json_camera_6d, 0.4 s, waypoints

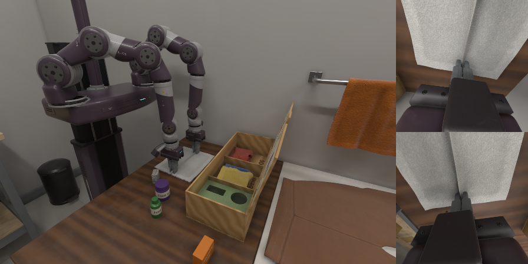R -113 175 872, 3 91 42, 87 18 -46, 6. L -10 104 1030, 4 92 40, -85 -18 49, 7. Base. Camera 532, -1 -91 -41
{"right": {"position": [-0.113, 0.175, 0.872], "rotation": [0.489, -0.376, 0.787, 0.872, 0.179, -0.456], "gripper": 0.006}, "left": {"position": [-0.010, 0.104, 1.030], "rotation": [-0.518, 0.356, -0.778, -0.855, -0.177, 0.488], "gripper": 0.007}, "base": [0.000, 0.000, 0.000]}

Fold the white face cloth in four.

{"right": {"position": [-0.113, 0.178, 0.873], "rotation": [0.490, -0.376, 0.787, 0.871, 0.178, -0.457], "gripper": 0.000}, "left": {"position": [-0.010, 0.106, 1.032], "rotation": [-0.517, 0.357, -0.778, -0.855, -0.177, 0.487], "gripper": 0.007}, "base": [0.000, 0.000, 0.000]}
